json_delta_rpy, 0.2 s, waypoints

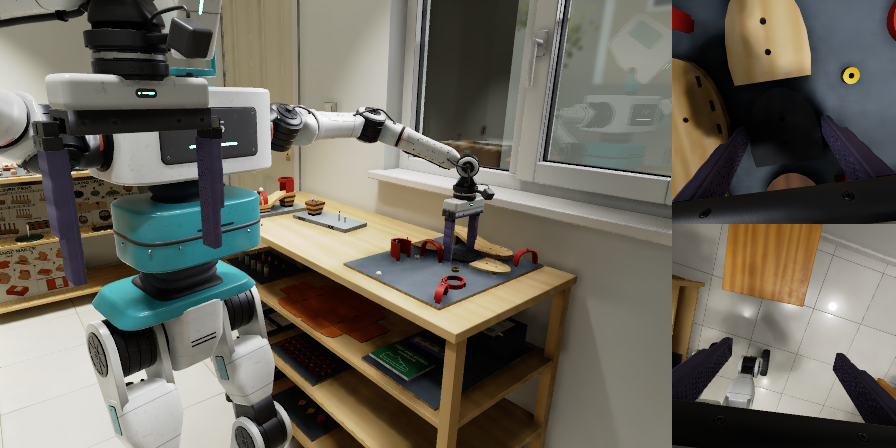R 459 -276 319, 0 0 -100, 0 -100 0, 128. L 304 703 26, 0 0 -100, -16 -99 0, 93. Base. Camera 883 -464 472, -65 71 -28, 73 68 1

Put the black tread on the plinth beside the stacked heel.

{"right": {"position": {"x": -0.1, "y": -0.1, "z": 0.0}}, "left": {"position": {"x": 0.0, "y": -0.2, "z": 0.3}, "rotation": {"roll": 0.1, "pitch": -0.1, "yaw": 0.0}, "grip": 0.41}}
